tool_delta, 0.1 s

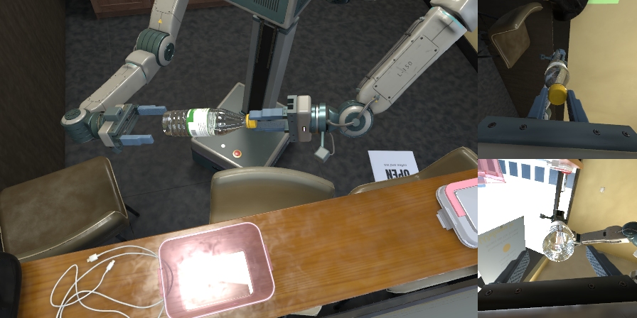R -158 684 465, 96 -26 -11, 17 23 96, 96. L 80 619 440, -96 26 11, -26 -97 3, 31. Camera 1836, 6 87 48, 100 -7 0

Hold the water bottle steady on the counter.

R499500500 L499501499498500500469
